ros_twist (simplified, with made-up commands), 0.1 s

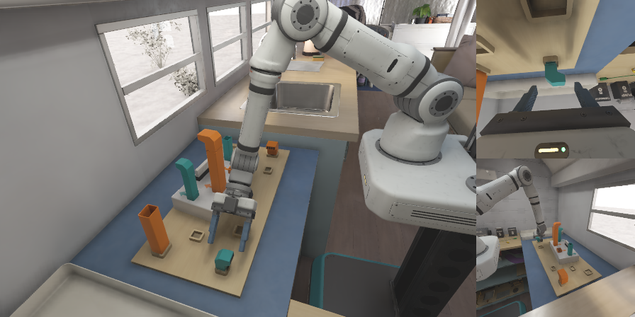R 503 350 92, 3 76 -65, -100 4 0, 75. Camera 315 735 628, 28 -79 -55, -95 -30 -6

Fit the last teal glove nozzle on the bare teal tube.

twist: {linear: {x: 0.002, y: 0.057, z: -0.071}, angular: {x: 0.00, y: 0.00, z: 0.00}}
gripper: {position: 0.075}
